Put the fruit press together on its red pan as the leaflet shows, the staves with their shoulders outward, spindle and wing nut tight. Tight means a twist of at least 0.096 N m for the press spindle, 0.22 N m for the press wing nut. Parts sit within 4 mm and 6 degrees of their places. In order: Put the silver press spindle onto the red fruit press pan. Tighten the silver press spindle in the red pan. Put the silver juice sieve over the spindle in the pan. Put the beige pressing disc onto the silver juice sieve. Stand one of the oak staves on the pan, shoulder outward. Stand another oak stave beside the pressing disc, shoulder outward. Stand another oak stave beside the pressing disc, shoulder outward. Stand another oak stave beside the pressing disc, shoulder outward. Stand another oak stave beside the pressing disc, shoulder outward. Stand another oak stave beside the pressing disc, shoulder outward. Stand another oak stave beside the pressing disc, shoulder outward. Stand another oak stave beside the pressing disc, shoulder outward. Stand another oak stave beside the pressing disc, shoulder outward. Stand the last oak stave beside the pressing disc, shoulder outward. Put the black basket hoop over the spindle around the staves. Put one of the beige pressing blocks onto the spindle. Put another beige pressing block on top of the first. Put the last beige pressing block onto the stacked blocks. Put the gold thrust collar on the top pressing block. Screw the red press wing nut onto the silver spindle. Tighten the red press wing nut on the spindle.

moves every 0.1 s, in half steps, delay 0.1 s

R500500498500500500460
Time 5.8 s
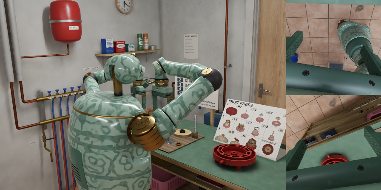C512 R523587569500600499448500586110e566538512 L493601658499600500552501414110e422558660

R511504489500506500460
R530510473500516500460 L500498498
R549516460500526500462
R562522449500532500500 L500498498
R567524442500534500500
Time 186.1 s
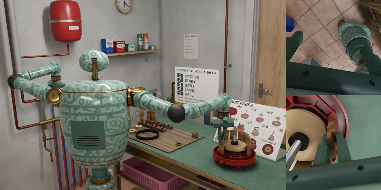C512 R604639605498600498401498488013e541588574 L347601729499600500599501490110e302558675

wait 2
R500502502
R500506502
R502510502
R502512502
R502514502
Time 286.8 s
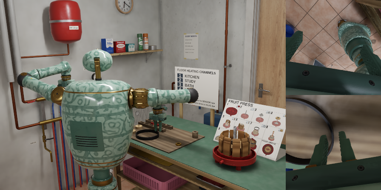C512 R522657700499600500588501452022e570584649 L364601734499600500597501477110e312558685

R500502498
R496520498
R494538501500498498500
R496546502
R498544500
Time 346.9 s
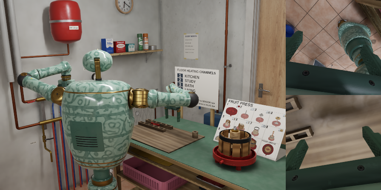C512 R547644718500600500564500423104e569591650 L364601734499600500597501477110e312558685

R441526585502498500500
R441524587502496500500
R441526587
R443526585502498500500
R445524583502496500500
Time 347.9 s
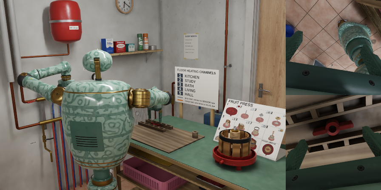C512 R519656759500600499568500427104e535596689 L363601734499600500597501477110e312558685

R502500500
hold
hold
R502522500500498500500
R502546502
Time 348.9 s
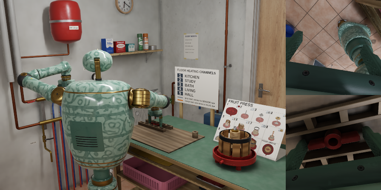C512 R520668759500600500569500427104e531602689 L364601734499600500597501477110e312558685

hold
R500498500500500500460
R500498500500500500460
R500498500500500500460
R500498498500500500490
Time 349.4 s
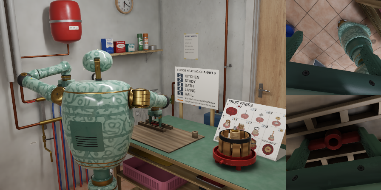C512 R520668759500600500569500427090e531602689 L364601734499600500597501477110e312558685

R500498498500500500490
R500498500500500500490
R500496500
R500480500
R502460496
R513444483500498500500
R523436464500494502500
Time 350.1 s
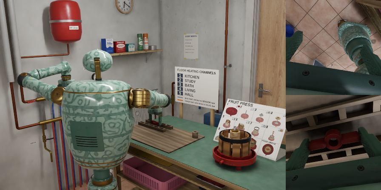C512 R520662759501600500569499427090e533600689 L364601734499600500597501477110e312558685

R537446445500488502500
R546462432500482500500
R552472421498480500500
R557476415498480502500
R561476413498480502500
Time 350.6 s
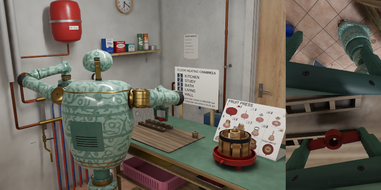C512 R532651742500600501579500438090e553594675 L364601734499600500597501477110e312558685

R559476411498480500500
R559476411498482500500
R559476413498482500500
R559474413498482500500
R561476411498482500500
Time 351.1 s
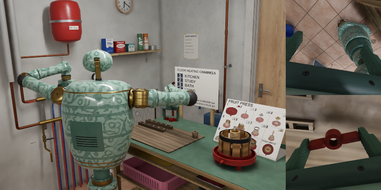C512 R548644717500600500589500453090e569589651 L364601734499600500597501477110e312558685

R559476411498482500500
R561476411500484500500
R561474411500484500500
R559476411498482500500
R557476413498482500500
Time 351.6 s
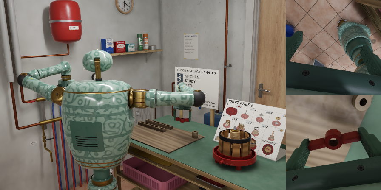C512 R565638693500600501595500469090e575582624 L364601734499600500597501477110e312558685

R561476413498482500500
R561476413498482500500
R561476411500482500500
R559474411500484500500
R559474411498484498500
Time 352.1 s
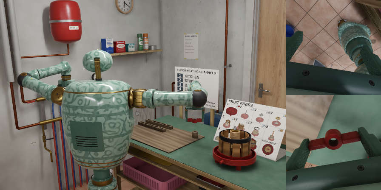C512 R581632669500600500599500486090e571577600 L364601734499600500597501477110e312558685

R559476411498482500500
R557476413500482500500
R557476413500484500500
R557476413498484498500
R559476413498482498500e477482468
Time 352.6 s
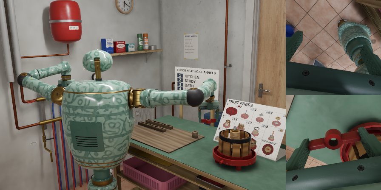C512 R597625645500600500600500502090e564571583 L364601734499600500597501477110e312558685

R557476415500482500500e477486470
R557476415500484500500e482482479
R557476413498484500500e487482487
R557476413498482498500
R555478417500484498500
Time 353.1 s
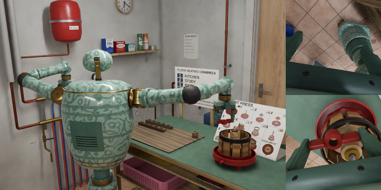C512 R614619621499600500598501519090e558566576 L364601734499600500597501477110e312558685

R544480432500486500500
R534484447498490500500
R518492472498494498500
hold
R500498500
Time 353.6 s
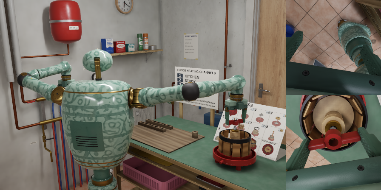C512 R623615607500600500596500529090e558562576 L364601734499600500597501477110e312558685

hold
hold
R500502502
R500506502
R500508502
R500508502
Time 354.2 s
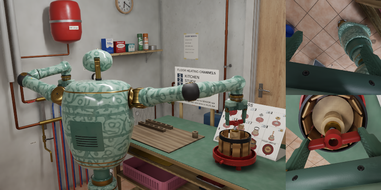C512 R623616607500600500596500529090e558563576 L364601734499600500597501477110e312558685

R500508502
R500508500
R498508500
R500498500
hold
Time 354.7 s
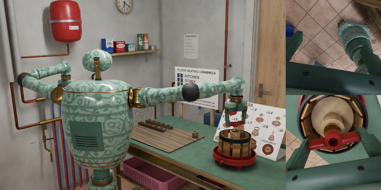C512 R623618607501600500596500529090e558564576 L363601734499600500597501477110e312558685

hold
hold
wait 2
R498474500
R498452500
R496444498
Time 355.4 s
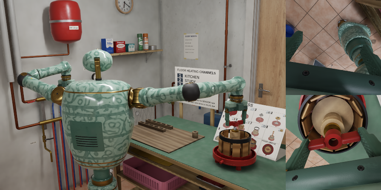C512 R623616608500600500596500529090e558562577 L364601734499600500597501477110e312558685

R498448498
R498470500
hold
R500498500
hold
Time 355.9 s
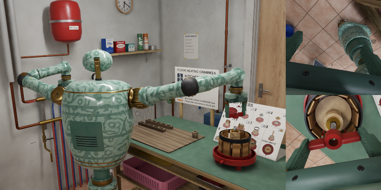C512 R623606608500600500596500529090e557557578 L364601734499600500597501477110e312558685

R500502500
R500518500
R500536498
R500544498e503528492
R500538498
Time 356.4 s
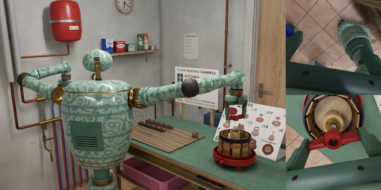C512 R623610607500600500596500529090e557559577 L364601734499600500597501477110e312558685

R500522498
hold
hold
hold
hold
R498502500
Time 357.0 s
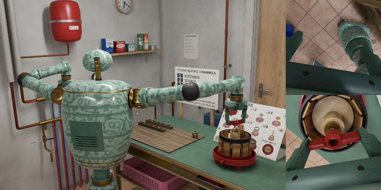C512 R623616607500600500596500529090e558563576 L364601734499600500597501477110e312558685

R498506500
R498508498
R500508498
R500508500
R500508500
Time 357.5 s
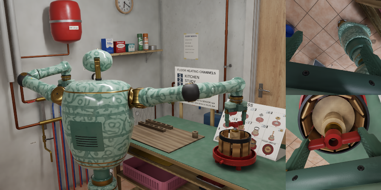C512 R623618607500600500596500529090e558563576 L364601734499600500597501477110e312558685

R500498500
hold
hold
hold
hold
hold
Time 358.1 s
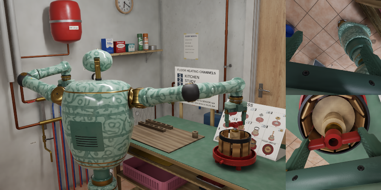C512 R623618607500600500596500529090e558563576 L364601734499600500597501477110e312558685

R502498500500546500500
R502498500500594500500
R502498500500606500500e504516500
R502498500500608500500
R502498500500608498500
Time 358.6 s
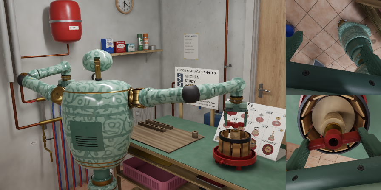C512 R623619607500600500593500463090e558565576 L364601734499600500597501477110e312558685

R502498500500606498500e504516500
R502498500500606500500
R502498498502608498500
R502498498500608498500e502518498
R502498498500608500500
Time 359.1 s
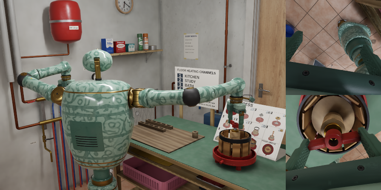C512 R623619607500600500515500401090e558569575 L364601734499600500597501477110e312558685

R502498498500610498500
R502498498500600498500
R502496498500560498500
R502494498500520498500
hold
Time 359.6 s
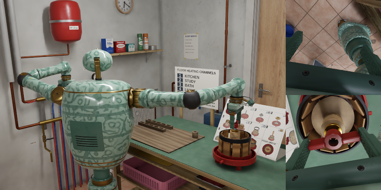C512 R623619607499600500440499420090e559572575 L364601734499600500597501477110e312558685

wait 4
R500498500500500500500
hold
hold
hold
R500498498500498500514
hold
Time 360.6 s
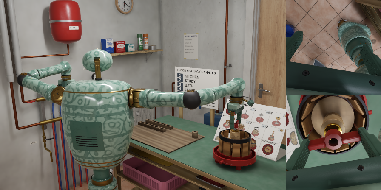C512 R623619607499600500439499421090e559572575 L364601734499600500597501477110e312558685

R498500500500500500500
hold
R500498500500516500500
R502496498500556498500
R502496498500588498500
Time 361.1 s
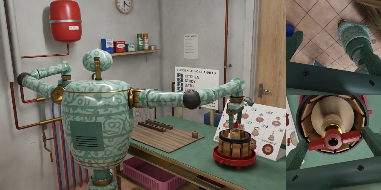C512 R623619607499600500435499424104e559572575 L364601734499600500597501477110e312558685

R500498500500600500500e502520502
R500500500500602500500
R500500500500602500500
R500500500500600500500
R500500500500600500500
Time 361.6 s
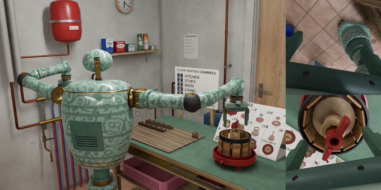C512 R623618606500600499400500506104e559576576 L364601734499600500597501477110e312558685

R500500500500584500500
R500498500500546500500e500496500
hold
R498500498
R498500498502498500481
